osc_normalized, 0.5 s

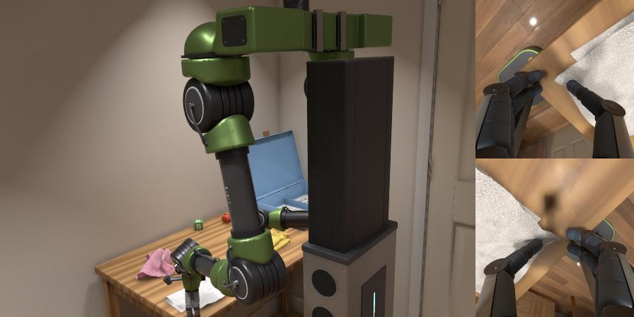R 347 -96 22, 2 2 -100, -73 -68 -2, 34, tips 0 -26 145, 12 25 146, -12 25 146. L 350 122 22, 2 -1 -100, 73 -69 2, 34, tips 0 26 145, 12 -25 147, -12 -25 146. Base. Camera -572 842 782, 68 -70 -24, -73 -69 -5

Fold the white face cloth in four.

[0.001, 0.003, -0.023, 0.000, 0.000, 0.000, 0.45, 0.000, 0.000, 0.000, 0.000, 0.000, 0.000, 0.000, 0.000, 0.000, -0.004, -0.003, -0.025, 0.000, 0.000, 0.000, 0.46, 0.000, 0.000, 0.000, 0.000, 0.000, 0.000, 0.000, 0.000, 0.000, 0.000, 0.000, 0.000]
